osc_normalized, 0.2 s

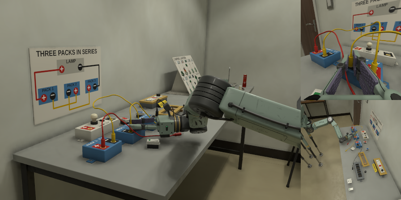R 902 -170 66, 86 50 -3, 50 -86 3, 11. Base. Camera 404 722 388, 43 -88 -21, -90 -44 2

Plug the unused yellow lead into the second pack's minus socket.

[0.002, 0.000, -0.013, 0.000, 0.000, 0.000, 1.00, 0.000, 0.000, 0.000]
